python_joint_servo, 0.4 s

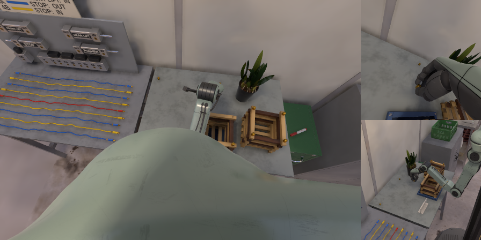R joints 27 6 114 -8 -82 12, 538 -248 137, 1 0 -100, 76 -66 1, 3, tips 19 45 148, 31 70 151, 8 65 149, -14 51 68. Torso joints 779. Base. Camera 91 -12 878, 43 -8 -90, -19 -98 0
arm.servo_j([0.478, 0.098, 1.983, -0.140, -1.440, 0.211])
arm.gripper.move(0.003)
arm.move_thumb(0.019, 0.045, 0.148)
arm.move_index(0.031, 0.070, 0.151)
arm.move_middle(0.008, 0.065, 0.149)
arm.move_ring(-0.014, 0.051, 0.068)
torso.move(0.779)
base.move(0.000, 0.000, 0.000)

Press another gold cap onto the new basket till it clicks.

arm.servo_j([0.360, 0.056, 2.254, -0.377, -1.750, 0.464])
arm.gripper.move(0.000)
arm.move_thumb(0.020, 0.055, 0.145)
arm.move_index(0.029, 0.062, 0.148)
arm.move_middle(0.007, 0.063, 0.148)
arm.move_ring(-0.014, 0.050, 0.069)
